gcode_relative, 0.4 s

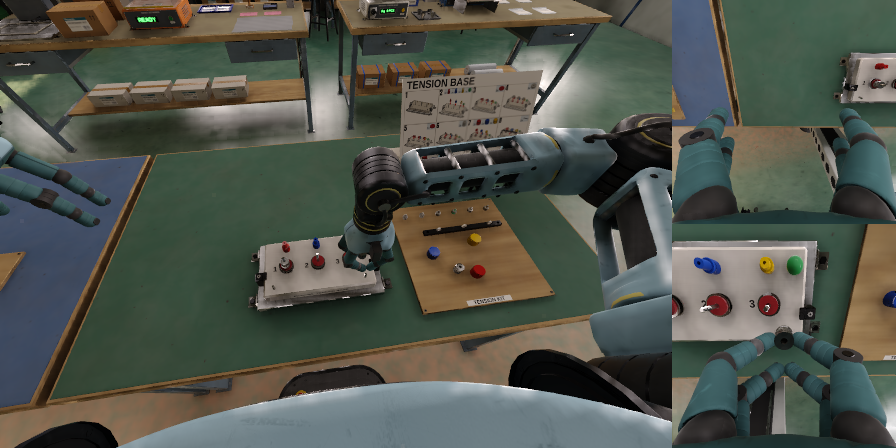R 346 -97 121, 0 -1 -100, 1 -100 1, 15, tips 19 -15 130, 19 15 131, -19 8 128, -19 -7 128. L 378 362 310, 0 0 -100, 0 -100 0, 112, tips 19 66 131, 19 -66 131, -19 -66 131, -19 66 131. Base. Camera 125 -9 570, 57 -8 -82, -13 -99 0

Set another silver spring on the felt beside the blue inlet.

T1 G91 G1 X18.0 Y70.6 Z-4.9 A0.0 B0.0 C0.0 S0.0
T2 G91 G1 X0.0 Y0.9 Z-0.3
